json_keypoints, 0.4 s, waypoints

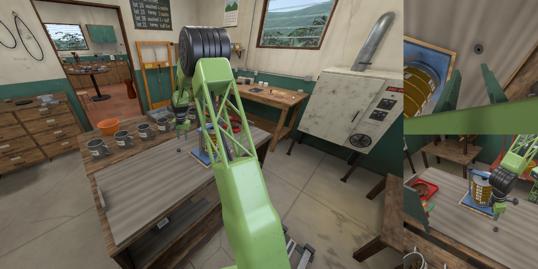R 847 166 121, 0 0 -100, 43 90 0, 43. Base. Head -10 33. Camera 28 179 681, 83 -15 -54, -18 -98 0
{"arm": {"points": [847.1, 166.6, 241.1, 833.4, 137.8, 121.2, 860.4, 194.5, 121.0]}, "base": [0.0, 0.0, 0.000], "head": [-0.176, 0.576]}

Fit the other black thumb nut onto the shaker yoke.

{"arm": {"points": [844.4, 198.3, 178.8, 842.9, 167.0, 58.8, 845.8, 229.7, 58.8]}, "base": [-0.2, 0.2, 0.000]}
